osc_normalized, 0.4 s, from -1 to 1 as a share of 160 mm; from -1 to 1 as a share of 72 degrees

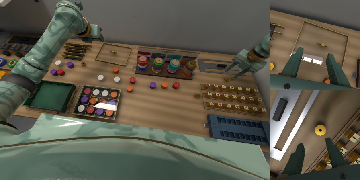R 540 -482 71, -1 1 -100, -68 -74 0, 42. L 575 273 181, 57 -1 -82, 0 -100 1, 47. Base. Camera 122 9 568, 43 6 -90, 14 -99 0

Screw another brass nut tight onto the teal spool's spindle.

[-0.008, -0.106, -0.038, 0.005, -0.005, 0.142, 0.23, 0.000, 0.000, 0.000, 0.000, 0.000, 0.000, 0.15, 0.000, 0.000, 0.000]
